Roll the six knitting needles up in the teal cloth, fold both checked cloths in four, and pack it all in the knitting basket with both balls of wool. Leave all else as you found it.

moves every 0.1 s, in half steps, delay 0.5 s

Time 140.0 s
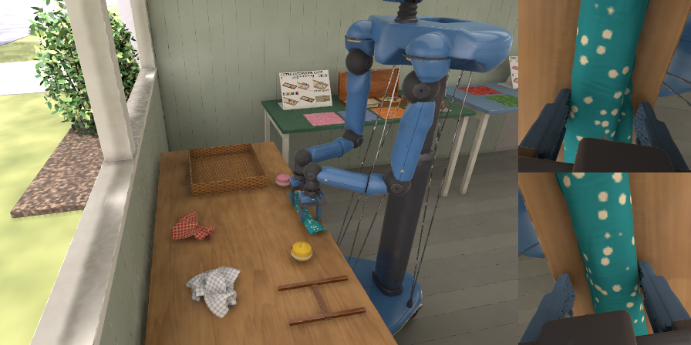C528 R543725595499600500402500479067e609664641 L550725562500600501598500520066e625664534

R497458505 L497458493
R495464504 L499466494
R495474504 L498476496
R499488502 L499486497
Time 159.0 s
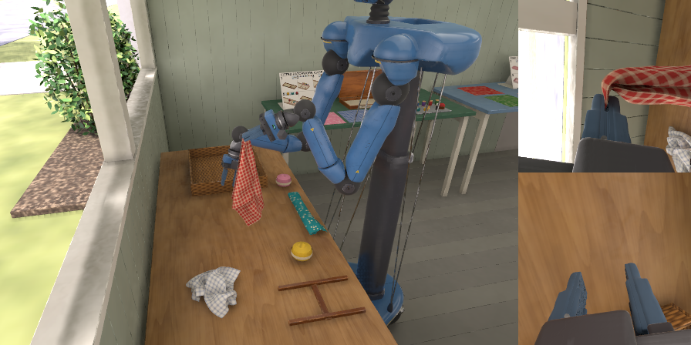C528 R462694586475593474406470484042e550659624 L483618539410543506543590497002e578660531

R519490503483498489500 L500498500500528500500
R518490502483498489500 L500498500500526500500
R517492499483498489500 L501498498500524500500
R514492500485498490500 L501500498500524500500
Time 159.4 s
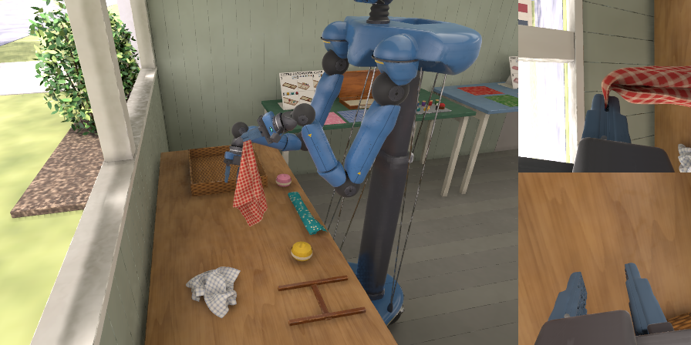C528 R466691587483591462404476486042e551659626 L482617539413543525541591488002e576660527

R516494498485496490500 L500500500500524500500
R516494498484496492500 L500498500500526500500
R514494497484496492500 L498498499500526500500
R515492495484496492500 L498500499500526500500
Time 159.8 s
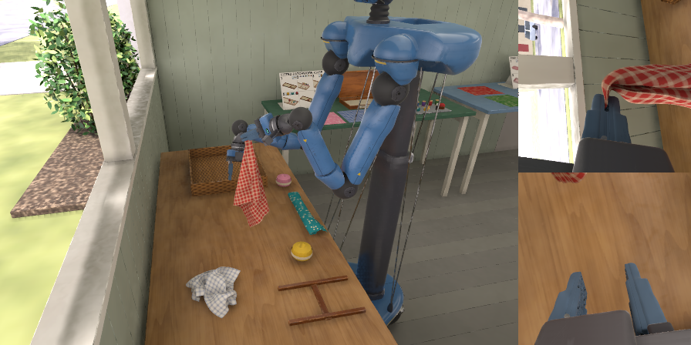C528 R470689587491586450402483488042e552659628 L482617538420543542538590480002e573659522

R516492494484496492500 L498500499500526500500
R517494492484496492500 L501500498500528500500
R517494492481496493500 L501498498500528500500
R516494494481494493500 L499498497500528500500
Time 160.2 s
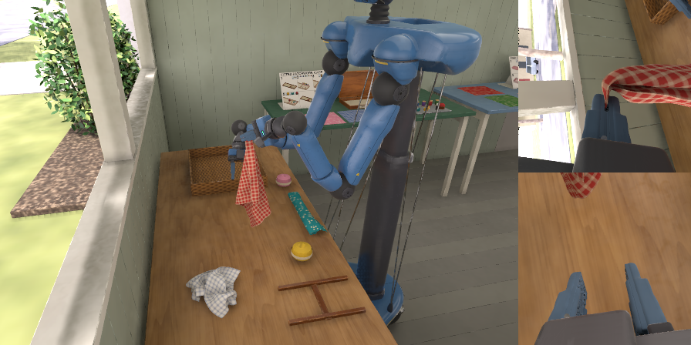C528 R474688587498580440402488487042e552659630 L482617538429542557533591473002e569657518

R517494492484494492500 L498500499500528500500
R515494491484496492500 L498500499500526500500
R514494493484496492500 L498500499500526500500
R514494493485496493500 L499498497500524500500
